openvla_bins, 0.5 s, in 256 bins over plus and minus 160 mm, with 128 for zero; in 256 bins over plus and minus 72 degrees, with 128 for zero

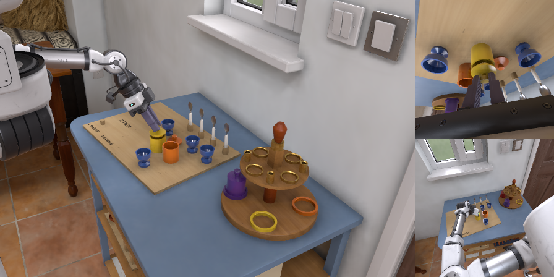R -157 -40 1124, 46 77 43, 5 -51 86, 16. Base. Camera 644, 3 -86 -51

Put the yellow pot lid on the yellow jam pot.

128 135 132 128 128 128 130 128 128 128
